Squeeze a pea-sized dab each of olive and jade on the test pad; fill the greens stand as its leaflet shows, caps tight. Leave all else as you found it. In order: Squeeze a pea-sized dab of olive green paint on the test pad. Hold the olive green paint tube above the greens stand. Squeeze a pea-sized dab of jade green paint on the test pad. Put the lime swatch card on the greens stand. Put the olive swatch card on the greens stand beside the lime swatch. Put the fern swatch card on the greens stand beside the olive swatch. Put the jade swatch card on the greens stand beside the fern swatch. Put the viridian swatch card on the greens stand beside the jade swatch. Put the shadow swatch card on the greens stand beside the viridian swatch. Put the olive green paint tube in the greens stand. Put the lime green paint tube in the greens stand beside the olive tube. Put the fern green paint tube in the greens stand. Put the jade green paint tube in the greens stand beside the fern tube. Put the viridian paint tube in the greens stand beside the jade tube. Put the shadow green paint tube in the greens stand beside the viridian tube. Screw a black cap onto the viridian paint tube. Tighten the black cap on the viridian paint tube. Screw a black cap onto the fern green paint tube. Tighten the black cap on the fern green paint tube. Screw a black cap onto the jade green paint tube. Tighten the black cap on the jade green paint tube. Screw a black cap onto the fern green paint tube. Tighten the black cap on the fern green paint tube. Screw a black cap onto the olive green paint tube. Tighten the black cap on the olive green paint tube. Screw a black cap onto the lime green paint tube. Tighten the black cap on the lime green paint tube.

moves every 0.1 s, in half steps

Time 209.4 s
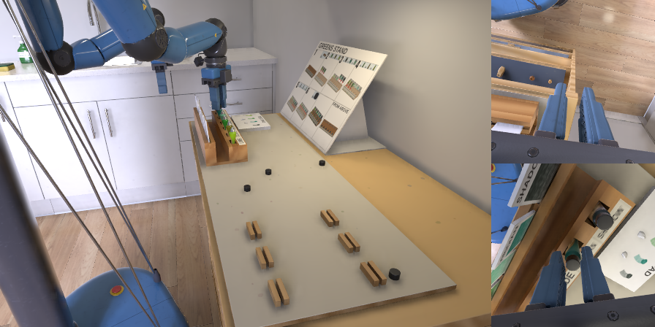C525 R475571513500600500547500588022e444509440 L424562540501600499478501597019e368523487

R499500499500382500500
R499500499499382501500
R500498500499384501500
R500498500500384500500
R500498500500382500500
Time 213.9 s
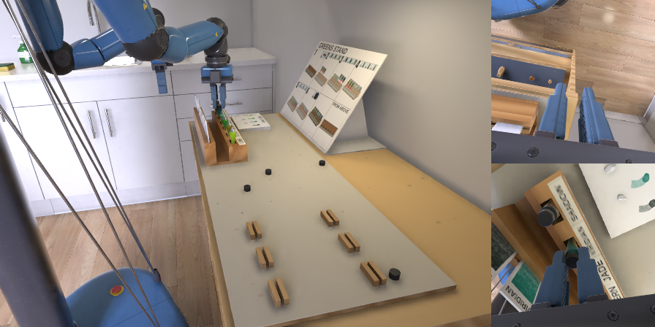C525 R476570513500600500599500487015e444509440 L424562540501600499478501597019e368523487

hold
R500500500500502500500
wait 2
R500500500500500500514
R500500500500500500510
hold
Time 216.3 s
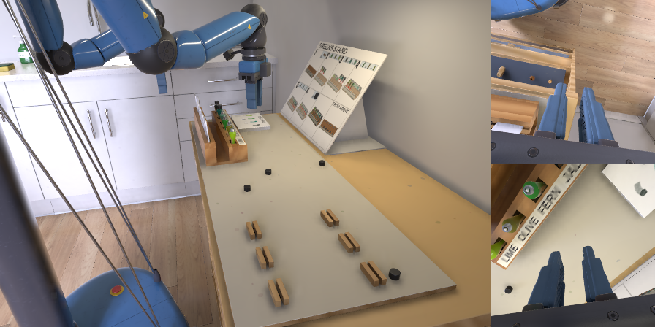C525 R506563483500600500535500594025e452514425 L424562540501600499478501597019e368523487

R573528426500406500500
R573528426499406499500
R573528426499404499500
R574528425499402499500
R576530423500402500500
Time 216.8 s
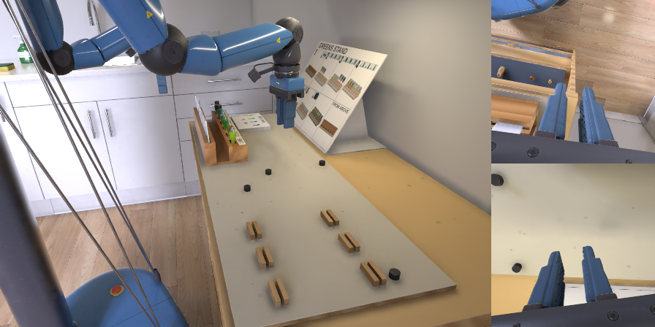C525 R526571462500600500448500586025e459514419 L424562540501600499478501597019e368523487

R577530425500402500500
R573530426500406497500
R566528433500414497500
R553526445499428499500
R539516462499448499500
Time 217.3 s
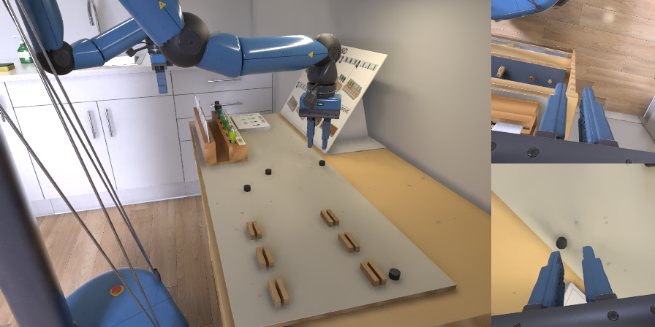C525 R544579445500600500403500525025e470509414 L425562540501600499478501597019e368523487

R523508478499468499500
R510504490500486500500
hold
hold
hold
hold
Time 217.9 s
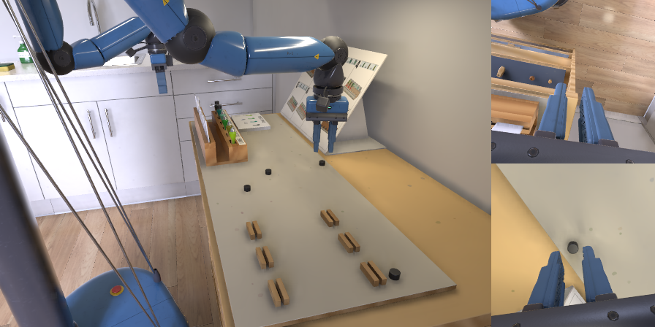C525 R546580443500600500401500515025e473508414 L424562540501600499478501597019e368523487

R500508500
R500516500
R501526501
R500536503
R499534501
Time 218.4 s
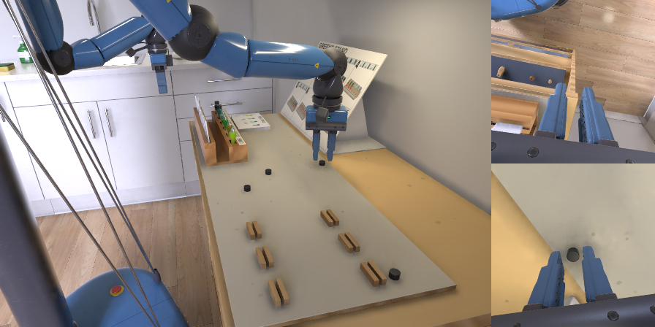C525 R546587443499600500401499515025e475506415 L424562540501600499478501597019e368523487

R500526500
R501516499
hold
R500502500
R499500501501500499475
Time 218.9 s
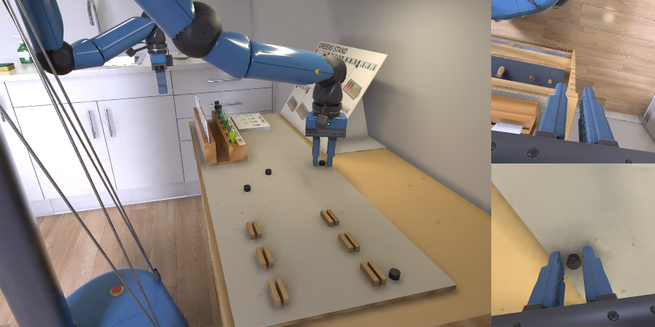C525 R546590443500600500401500515025e476505415 L424562540501600499478501597019e368523487

hold
hold
hold
hold
hold
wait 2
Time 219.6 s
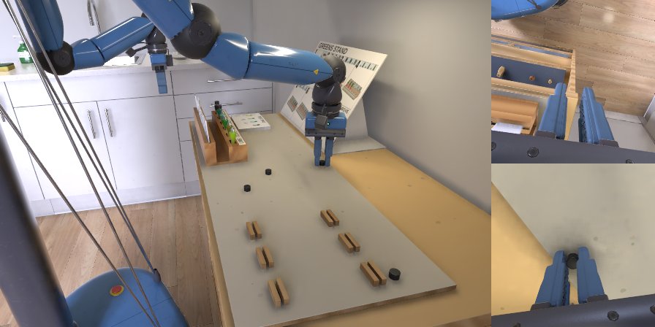C525 R546590443500600501401500515015e476506415 L425562540501600499478501597019e368523487

R500494500
R496488501500496500500
R484482510499484501500
R471476522499468499500
R453472540500448500500
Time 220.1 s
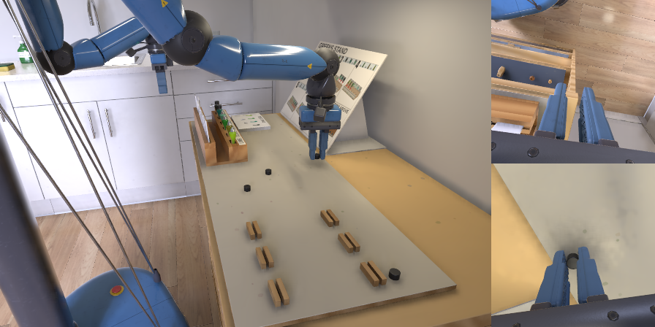C525 R542585447501600500400501497015e471508415 L425562540501600499478501597019e368523487

R434472556500428500500
R419470568500412500500
R409468575499402501500
R407466577499398501500
R407466577501398501500
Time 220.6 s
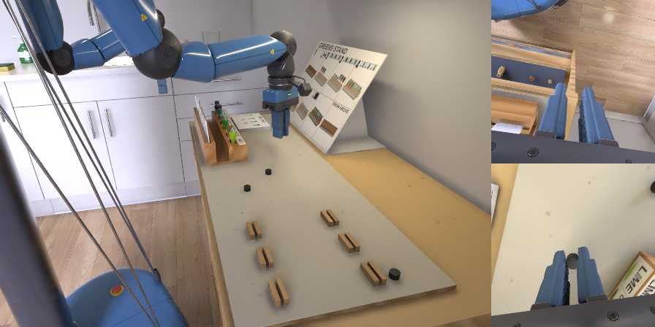C525 R519577466501600500438500421015e456515417 L424562540501600499478501597019e368523487

R407466577501398501500
R406466578499396501500
R407466579499396501500
R409468578500398503500
R411468575501402501500
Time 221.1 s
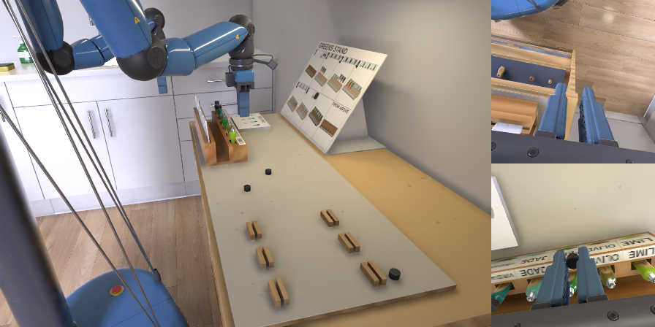C525 R493567487501600500531499405015e447516422 L424562540501600499478501597019e368523487

R417472570501408501500
R431480556501424501500
R450488543501444501500
R471496525500466500500
R486502511500484500500
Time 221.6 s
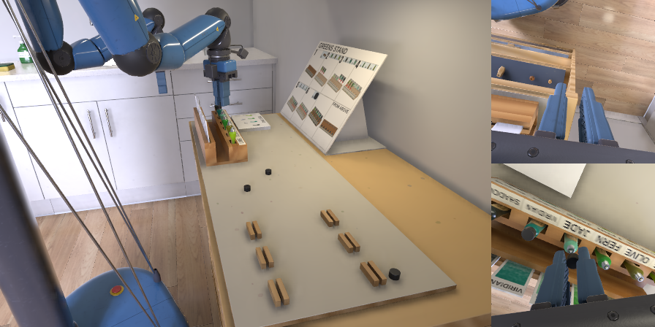C525 R479564499501600500576499435015e443515428 L424562540501600499478501597019e368523487

R496502504
hold
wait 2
R500506500
R500514500
R501520501
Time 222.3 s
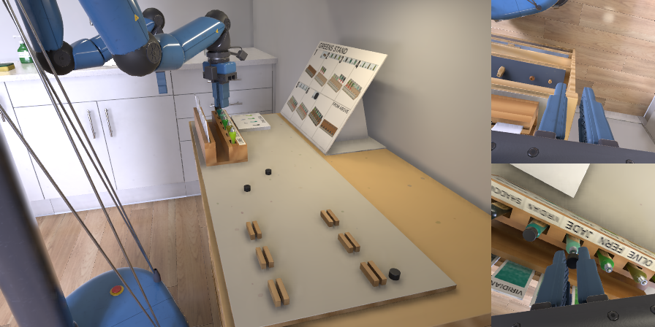C525 R479566499500600500576500435015e442515428 L424562540501600499478501597019e368523487

R501522501
R500520500
R500516500
hold
R501506499
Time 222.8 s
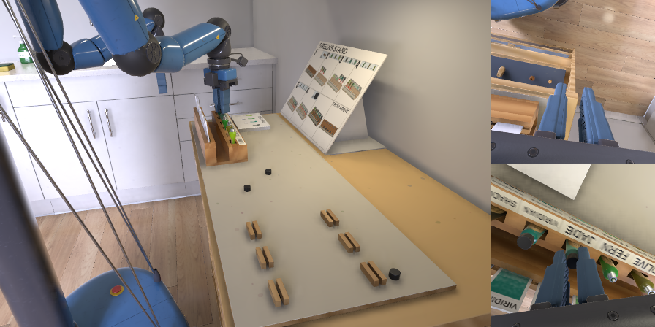C525 R479570500500600500576500435015e443515428 L424562540501600499478501597019e368523487

hold
hold
R500506500500526500500
R500506500500558500500
R500506500500586500500
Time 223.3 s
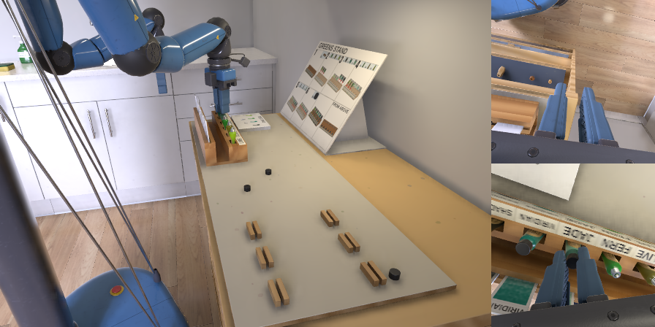C525 R479570500500600500567500425015e443515428 L424562540501600499478501597019e368523487

R499506499500608500500
R499506499500618500500
R500506500500618500500
R500506500500618500500
R500506500501620501500
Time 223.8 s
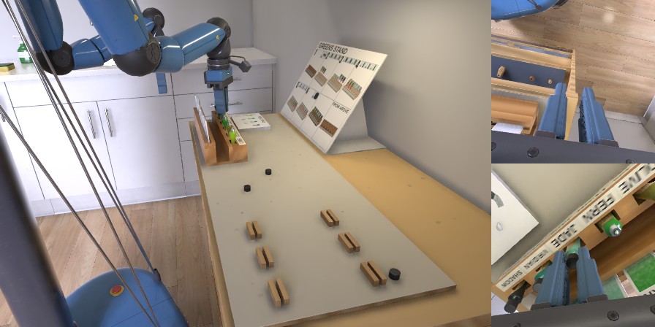C525 R479570500501600500461500408015e442515428 L424562540501600499478501597019e368523487

R500506500501620501500
R500506500500620500500
R500506500500618500500
R500506500501618501500
R500506500501620501500
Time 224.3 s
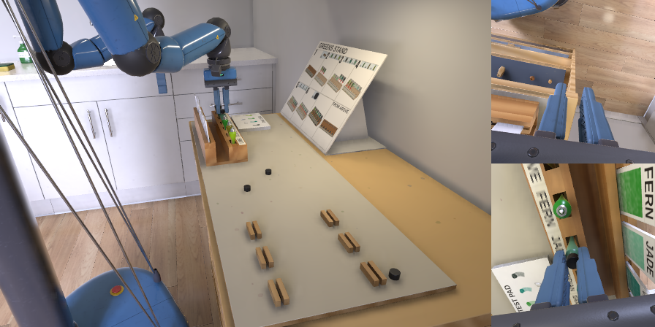C525 R479570500501600500401501484015e443515428 L424562540501600499478501597019e368523487

R500506500500620500500
R500506500500618500500
R500506500500618500500
R500506500501620501500
R501506501501620501500
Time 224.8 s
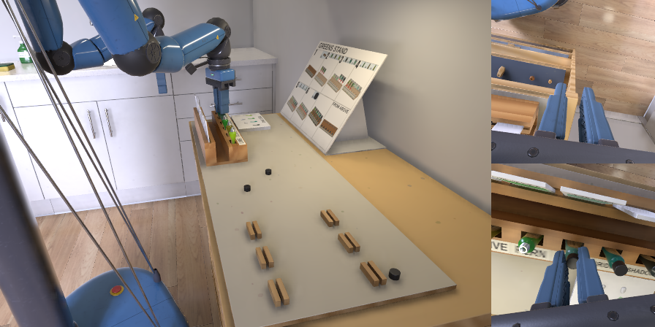C525 R479570500500600500452500588015e443515428 L424562540501600499478501597019e368523487

R503506500500620500500
R501506499500620500500
R501506499500618500500
R501506499500618500500
R501506499500620500500
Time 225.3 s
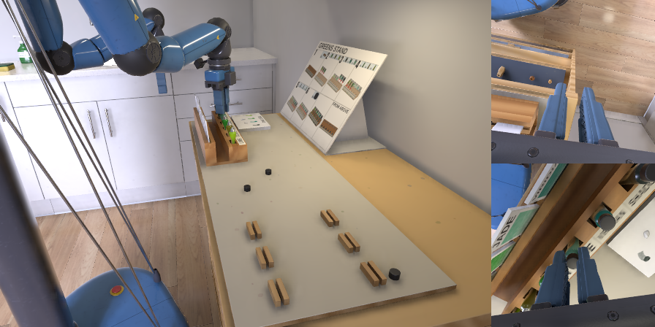C525 R479570500500600500557500582015e443515429 L424562540501600499478501597019e368523487

R501506499500620500500
R501506499500620500500
R501506499500616500500
R501506499500594500500
R501506499500568500514
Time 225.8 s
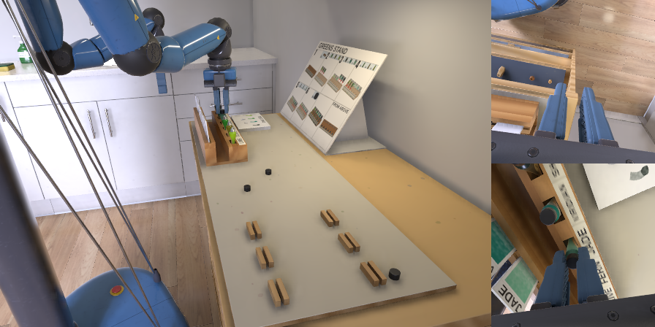C525 R479570500500600500600500492015e443515429 L424562540501600499478501597019e368523487

R501506499499538499507
hold
R500506500500502500500
R500502500
hold
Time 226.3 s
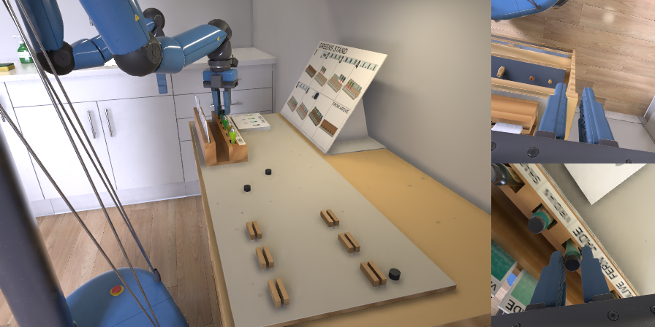C525 R479571500500600500597500475022e443515428 L425562540501600499478501597019e368523487

R499498499500496500500
R500500500500476500500
R500500500500448500500
R500498500500418500500
R500498500500394500500
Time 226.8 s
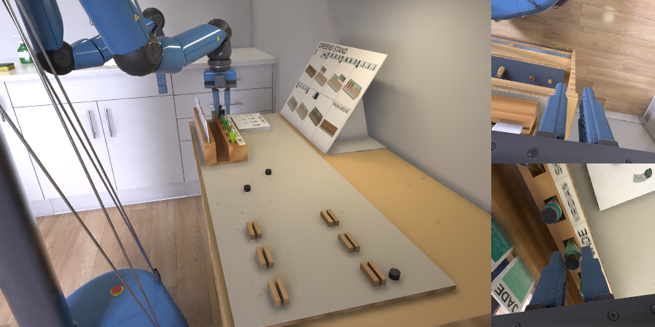C525 R479571499500600500599500513022e443515428 L424562540501600499478501597019e368523487

R500500500500384500500
R500500500500384500500
R499498501500382500500
R499498501500382500500
R500500500500382500500
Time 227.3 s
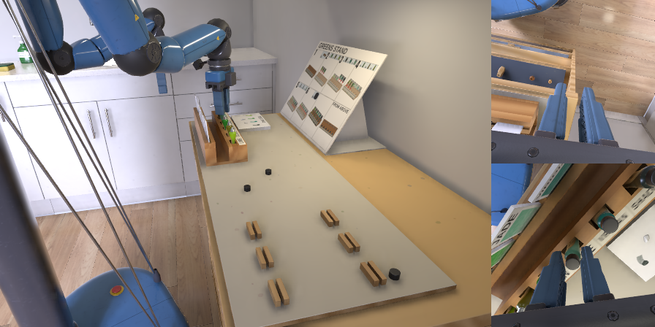C525 R479570500500600500533500594022e443515429 L424562540501600499478501597019e368523487

R500500500500382500500
R500500500500382500500
R500498500500382500500
R500498500500384500500
R499500499500384500500
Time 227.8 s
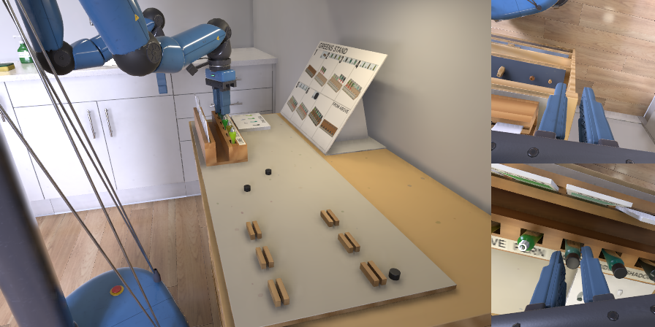C525 R479570500500600500430500571022e443515429 L424562540501600499478501597019e368523487

R499500499500382500500
R500498500500382500500
R500498500500382500500
R500500500500382500500
R499500499500382500500
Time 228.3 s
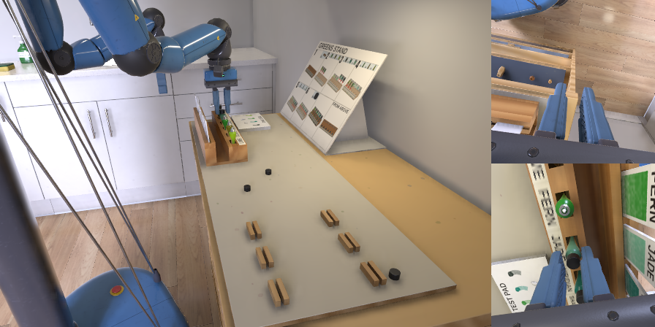C525 R479570500500600500405500468022e443515428 L424562540501600499478501597019e368523487

R500498500500382500500
R500498500500382500500
R500500500501388499500
R500500500501410499500
R499498499499438499478
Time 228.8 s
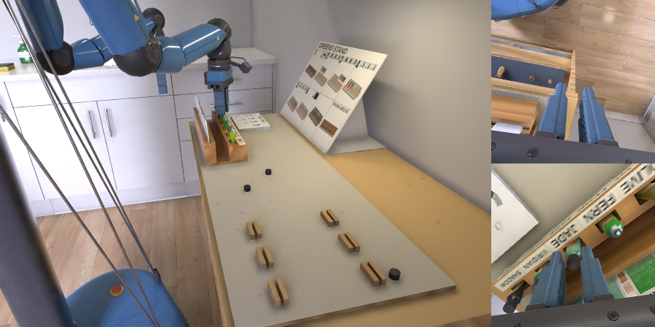C525 R479570500500600500479500402022e443515428 L424562540501600499478501597019e368523487

R500498500499468499500
R500500500500490500500
hold
hold
hold
R500500500500504500500
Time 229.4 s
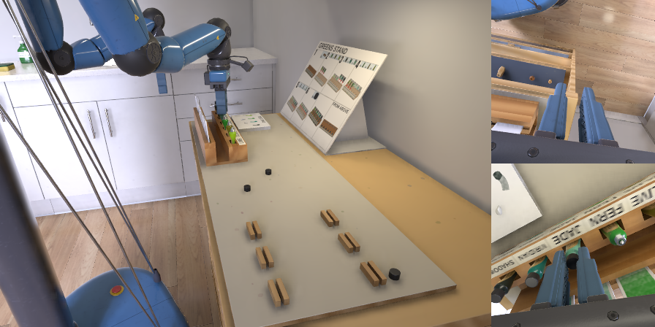C525 R479570500500600500493500400015e443515428 L424562540501600499478501597019e368523487

R500500500500526500500
R500500500500552500500
R500500500500582500500
R500500500500604500500
R500500500500614500500
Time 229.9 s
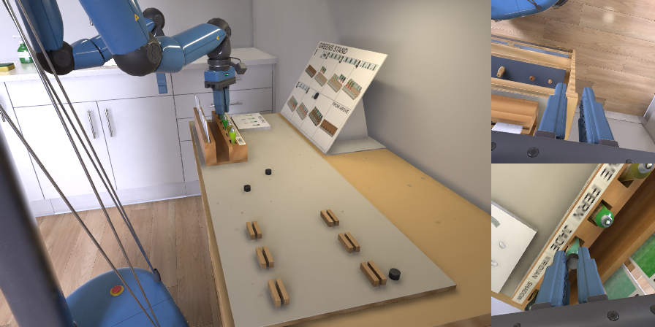C525 R479570500500600500439500421015e443515429 L424562540501600499478501597019e368523487

R500500500500618500500
R500500500500618500500
R500500500500618500500
R500500500500618500500
R500500500500618500500
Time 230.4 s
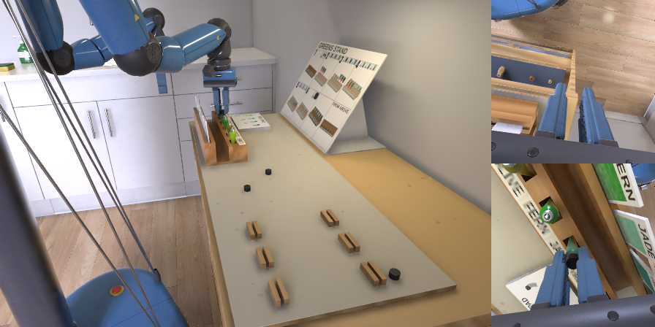C525 R479570500500600500402500521015e443515429 L424562540501600499478501597019e368523487

R500500500500618500500
R501500501500618500500
R501500501501618499500
R500500500501618499500
R500500500500618500500
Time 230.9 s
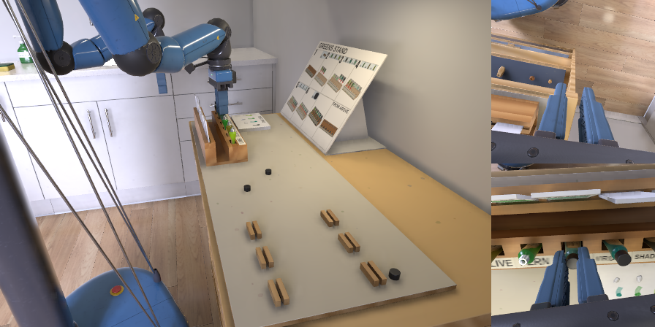C525 R479570500500600500476500597015e443515428 L424562540501600499478501597019e368523487

R500500500500618500500
R500500500500618500500
R500500500500618500500
R501500499500618500500
R501500499501618499500
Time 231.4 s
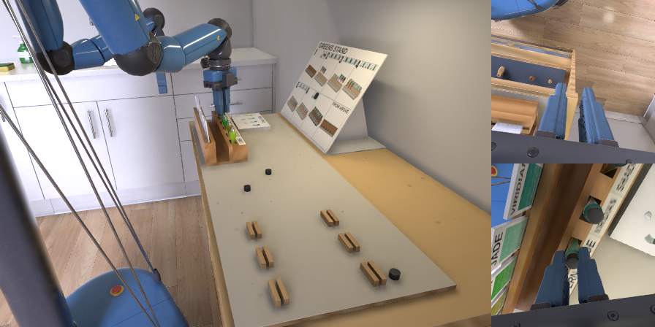C525 R479570500500600500576500565015e443515429 L424562540501600499478501597019e368523487

R500500500501618499500
R500500500500614500500
R500500500500590500500
R500500500500562500500
R500500500500534500500
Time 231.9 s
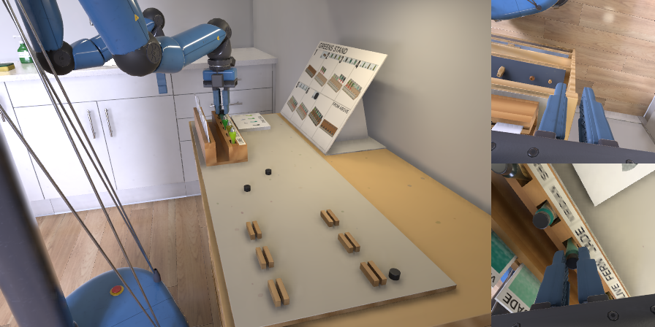C525 R479570500500600500598500480015e443515428 L424562540501600499478501597019e368523487

hold
hold
R500500500500500500514
R500500500500500500510
hold
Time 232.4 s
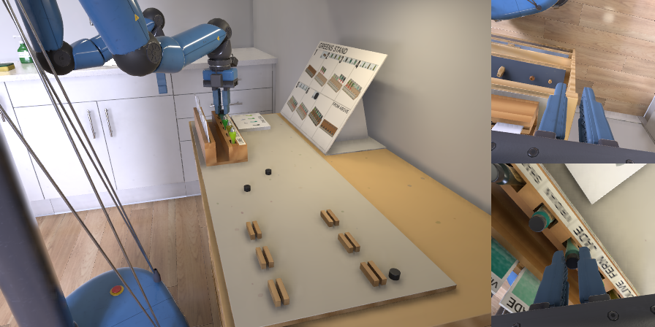C525 R479570500500600500597500476024e443515428 L424562540501600499478501597019e368523487

hold
hold
hold
hold
hold
R500492500
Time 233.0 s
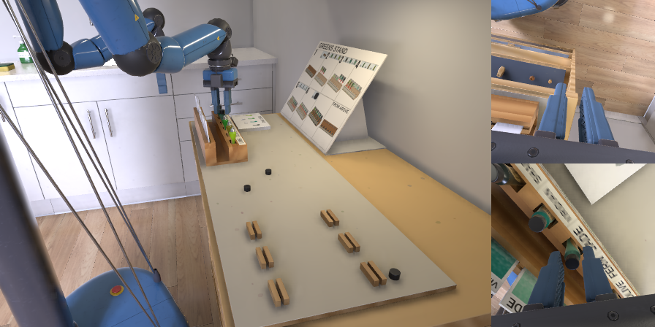C525 R479570500500600500597500476025e443515428 L424562540501600499478501597019e368523487

R501484499
R503474494500492500500
R506470486499478499500
R512474472500458500500
R517484458500440500500
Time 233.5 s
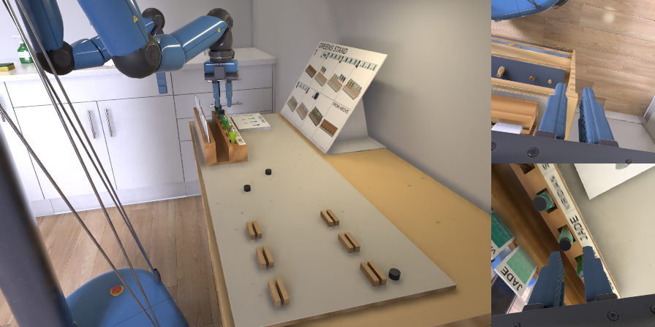C525 R481564495500600500600500499025e443516427 L424562540501600499478501597019e368523487

R525492445500420500500
R530498437500406500500
R532500432500400500500
R532502432499398499500
R532502432499396499500
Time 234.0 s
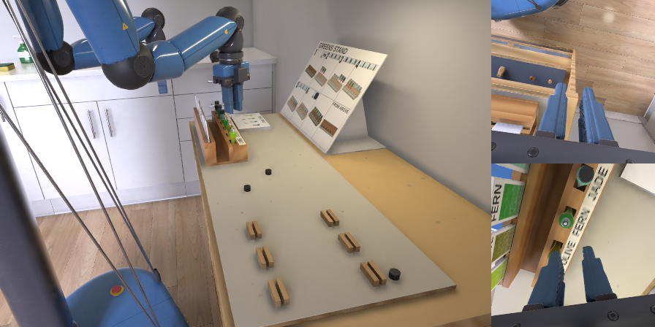C525 R490563478500600501563499578025e441519416 L425562540501600499478501597019e368523487

R530502434500396500500
R531502431499396501500
R531502431499396499500
R532502435499400499500
R530504437499400499500
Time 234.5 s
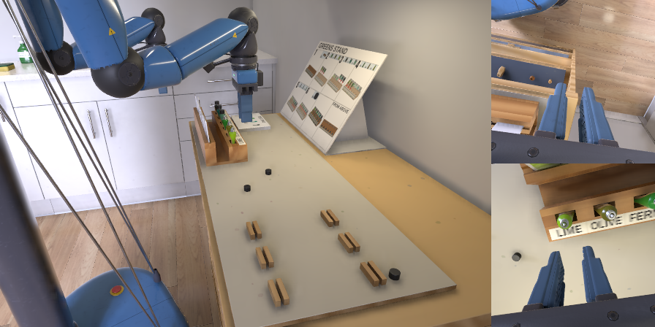C525 R498564459500600500472500596025e439521408 L424562540501600499478501597019e368523487

R530506437499400499500
R528512437499398499500
R528522440500396500500
R526532444500396500500
R525540448499398499500
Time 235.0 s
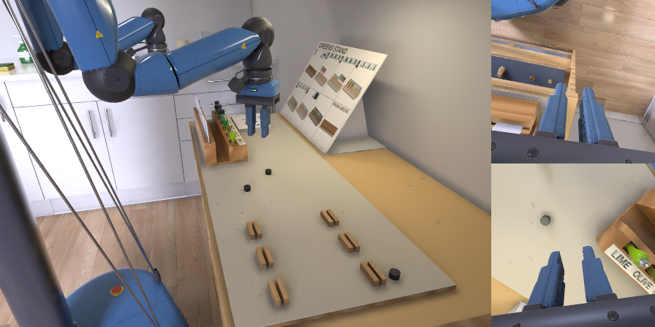C525 R506570443500600501405499531025e438522403 L424562540501600499478501597019e368523487

R523546449499400499500
R520542455499412499500
R516534465499426499500
R510524476499446499500
R507514485500468500500
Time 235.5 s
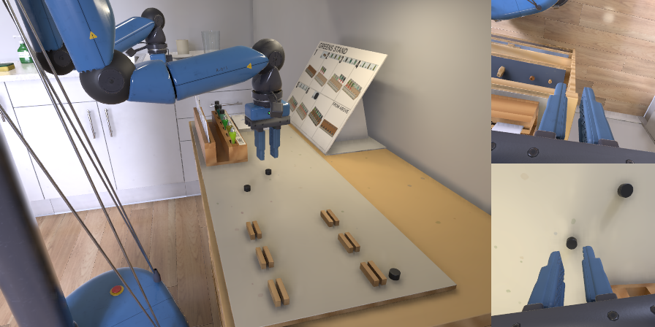C525 R510580433500600500407500463025e437522400 L424562540501600499478501597019e368523487

R503506492500486500500
hold
hold
hold
R500506500
R500516500
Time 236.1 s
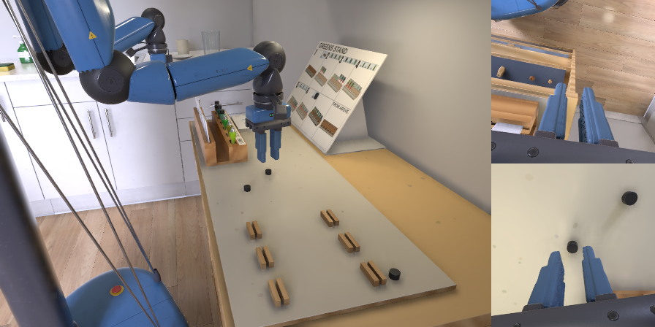C525 R511581432500600500408500460025e437522400 L424562540501600499478501597019e368523487

R500528500
R501536501
R501534501
R500526500
R499516499
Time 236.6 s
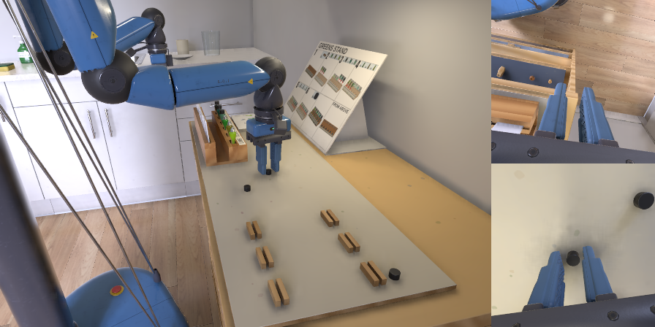C525 R511589433500600500408500460025e438522401 L425562540501600499478501597019e368523487

R500508500
R500502500
hold
R500498500500498500475
R500500500
